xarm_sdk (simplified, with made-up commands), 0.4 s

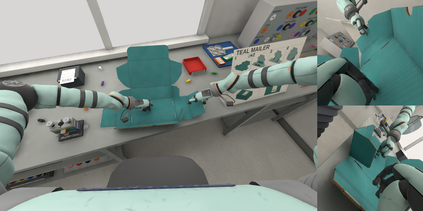R 440 -208 46, 7 15 -99, -3 99 15, 32, tips 12 8 91, 13 70 92, 5 37 63. L 431 42 12, 10 -27 -96, -32 90 -29, 0, tips 17 -37 68, 14 -43 105, 5 -37 63. Base. Head -1 55. Camera 87 -2 599, 54 -1 -84, -3 -100 0
right.set_servo_cartesian([440.3, -208.5, 45.5, 171.5, 4.2, -178.8])
right.set_gripper_position(342)
right.move_thumb(12.5, 8.4, 91.2)
right.move_index(12.7, 70.2, 91.7)
right.move_middle(5.3, 36.8, 62.7)
left.set_servo_cartesian([431.3, 41.7, 11.7, -163.3, 0.4, -160.6])
left.set_gripper_position(0)
left.move_thumb(17.2, -37.5, 67.9)
left.move_index(14.0, -42.6, 105.2)
left.move_middle(4.9, -36.8, 62.6)
base.move(0.0, 0.0, 0.0)
head.move(-1.5, 54.8)

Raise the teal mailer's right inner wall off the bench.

right.set_servo_cartesian([442.1, -168.6, 94.0, 175.6, 2.3, -177.7])
right.set_gripper_position(341)
right.move_thumb(12.4, 8.5, 91.1)
right.move_index(12.7, 70.3, 91.7)
right.move_middle(5.3, 36.1, 62.1)
left.set_servo_cartesian([432.1, 42.4, -0.8, -164.2, 0.5, -160.4])
left.move_thumb(17.2, -37.6, 68.0)
left.move_index(13.1, -49.5, 106.2)
left.move_middle(4.9, -36.8, 62.5)
base.move(-0.1, -0.1, 0.0)
